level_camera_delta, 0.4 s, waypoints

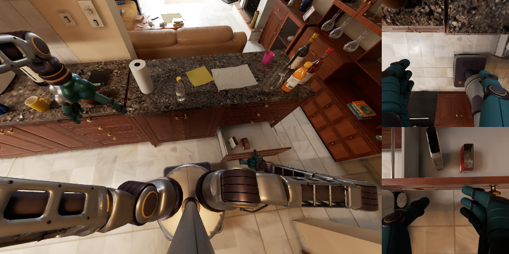R 573 1312 296, -5 92 38, 99 1 11, 96, tips 0 -64 232, 37 60 235, 0 60 234, -37 61 234. L -493 576 385, 0 100 0, 99 0 12, 202, tips 0 120 232, 37 -117 234, 0 -117 234, -37 -117 234. Camera 1715, 0 89 46, 100 0 0

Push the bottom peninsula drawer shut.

R491502565506499500501t500500500i500501500m500500500r500500500 L500500500500500500500
